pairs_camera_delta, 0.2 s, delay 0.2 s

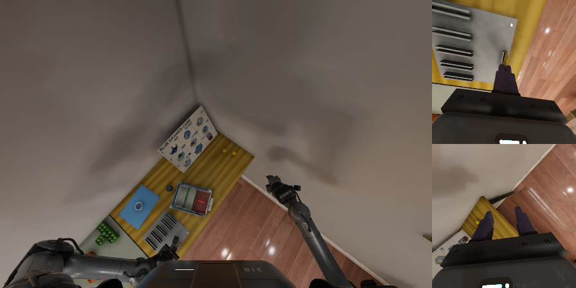R 311 215 826, 9 0 100, 26 97 -2, 48. L -232 583 796, 1 36 93, 79 56 -23, 2. Base. Head 0 69. Camera 1846, 0 -36 -93

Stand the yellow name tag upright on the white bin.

R: position x=+0 y=+0 z=+0 | L: position x=+43 y=-72 z=-49 rotation rx=+5.6 ry=+13.5 rz=-12.3 grip=-2 | base forward=+0 left=+0 turn_left=+0.0
